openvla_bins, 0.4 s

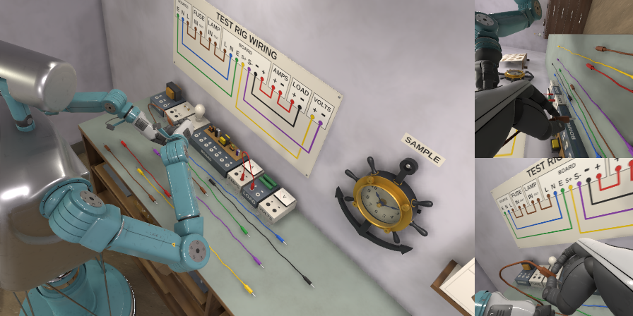R -224 -111 1266, -61 -21 76, 75 -46 48, 1, tips 18 35 106, 19 56 108, 6 45 64. L -276 -62 1386, 44 35 83, -66 -50 56, 0, tips 15 -38 124, 16 -59 125, 7 -45 63. Base. Camera 1136, 13 -67 -73

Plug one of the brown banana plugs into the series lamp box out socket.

128 128 128 128 128 128 0 128 128 128 128 128 128 128 128 128 128 128 128 128 128 128 0 128 128 128 128 128 128 128 128 128 128 142 128
